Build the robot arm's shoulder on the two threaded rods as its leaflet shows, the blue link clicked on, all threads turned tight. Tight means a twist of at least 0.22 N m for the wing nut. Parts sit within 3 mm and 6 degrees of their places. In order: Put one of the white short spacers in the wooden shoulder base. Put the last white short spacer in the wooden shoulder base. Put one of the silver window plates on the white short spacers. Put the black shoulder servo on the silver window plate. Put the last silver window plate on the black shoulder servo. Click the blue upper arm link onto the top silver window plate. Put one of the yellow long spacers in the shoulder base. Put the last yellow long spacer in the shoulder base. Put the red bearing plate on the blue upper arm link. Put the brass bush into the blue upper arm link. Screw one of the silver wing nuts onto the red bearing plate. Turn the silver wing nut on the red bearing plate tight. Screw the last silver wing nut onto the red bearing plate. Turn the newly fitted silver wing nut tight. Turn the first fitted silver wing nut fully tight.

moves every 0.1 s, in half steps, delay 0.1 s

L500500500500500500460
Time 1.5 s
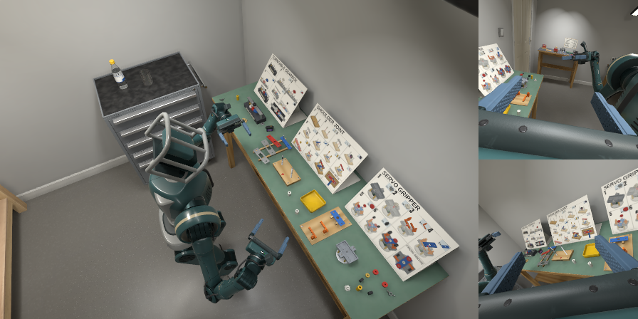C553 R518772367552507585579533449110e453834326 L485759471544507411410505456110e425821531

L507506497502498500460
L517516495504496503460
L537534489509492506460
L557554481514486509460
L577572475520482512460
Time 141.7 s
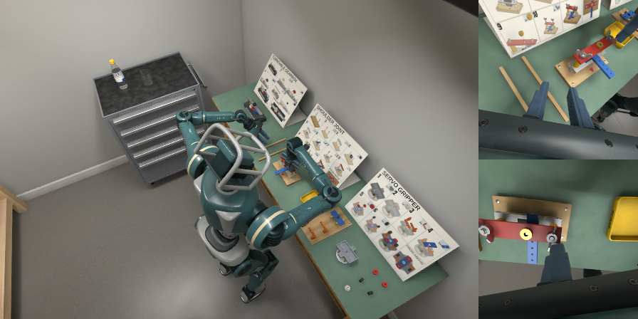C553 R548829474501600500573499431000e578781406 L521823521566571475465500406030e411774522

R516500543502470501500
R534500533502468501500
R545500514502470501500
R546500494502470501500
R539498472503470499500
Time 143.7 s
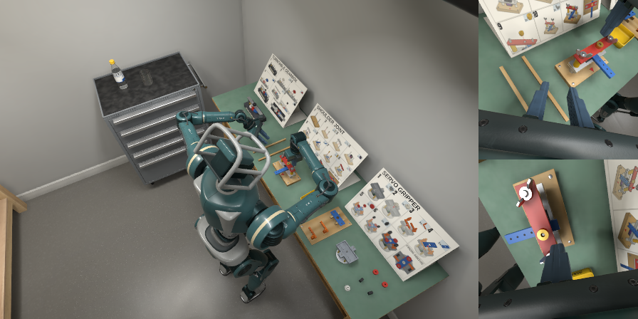C553 R556829482500600501592500539000e577778409 L521823521566571475465500406030e411774522

R488500455500468500500
R470500465500468500500
R456500484498470499500
R450500504499470502500
R458500526499468502500
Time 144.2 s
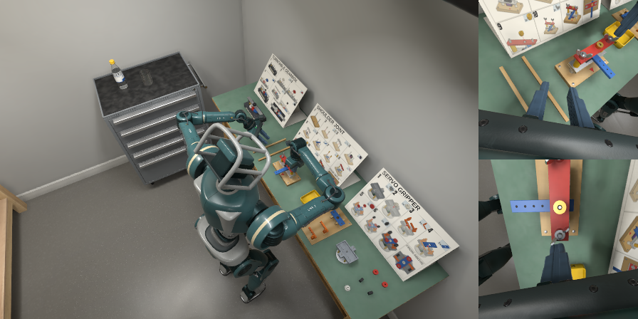C553 R552829472501600501578499563000e581778402 L521823521566571475465500406030e411774522

R473500540499468502500
R495500546502470501500
R517500544502470501500
R535500531502470501500
R545500514503470499500
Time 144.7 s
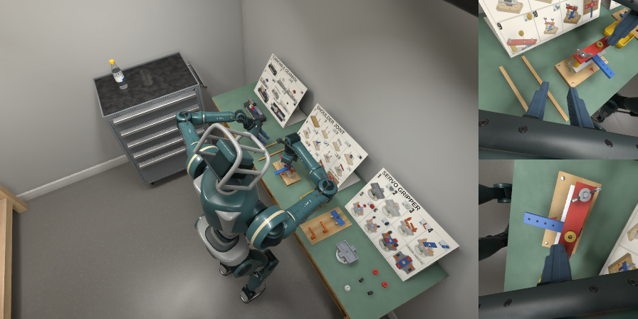C553 R547829480500600500559500581000e575777411 L520823521566571475465500406030e411774522

R547500489503470499500
R539500472503472499500
R526500476501482498500
hold
R498492503
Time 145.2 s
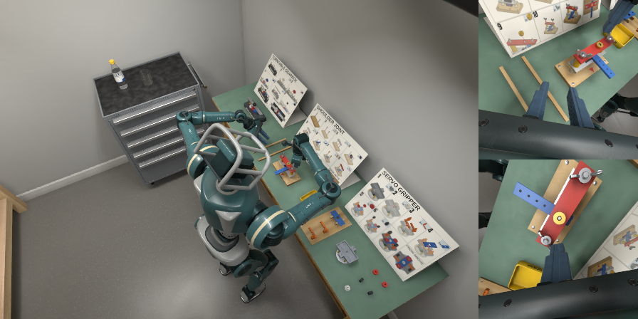C553 R558829479500600501534499594000e578776407 L521823521566571475465500406030e411774522

R494486506500500500528
R486488500
R478494491
R474498489
R479498489
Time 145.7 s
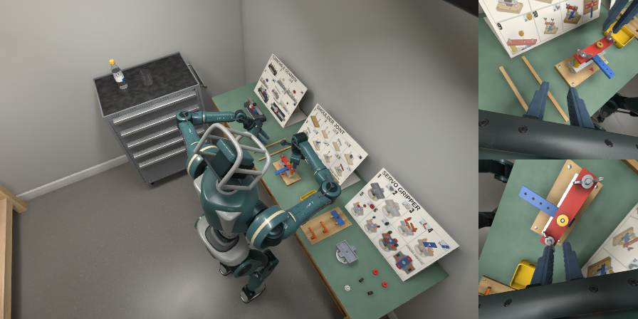C553 R556827480500600501534499594016e578775407 L521823521566571475465500406030e411774522

R488500493
hold
hold
R497506501497500501500
R497514501
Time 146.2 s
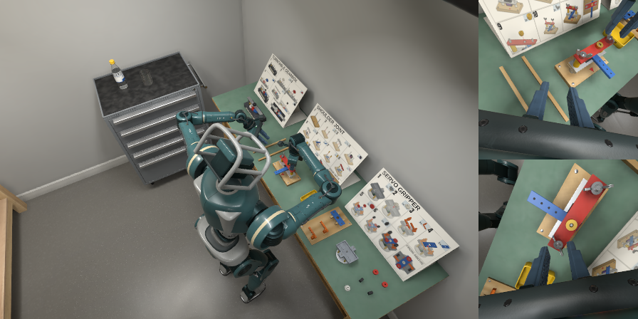C553 R552826478500600501534499594028e578775407 L521823521566571475465500406030e411774522

R500522500
R502526501
R500520500
R500512500
R500506500
